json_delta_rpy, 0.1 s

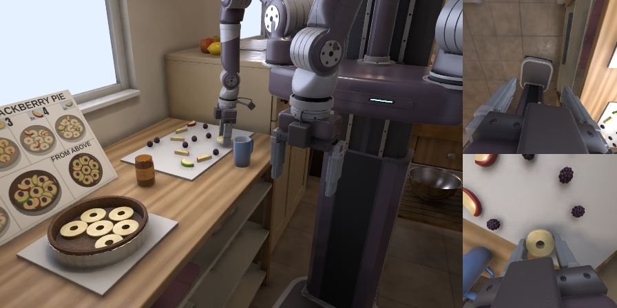R -73 -494 39, 6 -7 -100, -64 -77 2, 54. L 349 1 213, 0 0 -100, 0 -100 0, 94. Base. Camera 849 201 502, -74 -53 -42, -59 81 0

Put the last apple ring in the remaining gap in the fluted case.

{"right": {"position": {"x": 14.8, "y": 3.6, "z": 12.5}, "rotation": {"roll": -0.1, "pitch": 0.2, "yaw": 1.1}, "grip": 0.54}}
